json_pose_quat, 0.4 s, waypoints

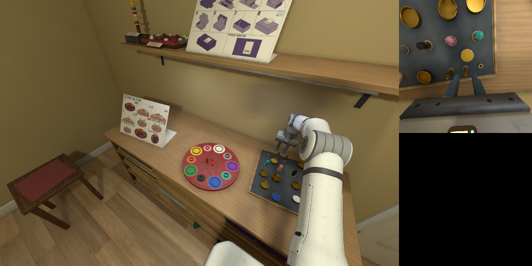R 769 103 90, 1 0 -100, 0 100 0, 30. Base. Camera -6 197 743, 63 42 -65, 55 -83 0
{"arm": {"position": [0.769, 0.103, 0.090], "rotation": [0.004, -0.002, 1.000, 0.002], "gripper": 0.030}, "base": [0.000, 0.000, 0.000]}

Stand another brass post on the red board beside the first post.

{"arm": {"position": [0.770, 0.104, 0.047]}}
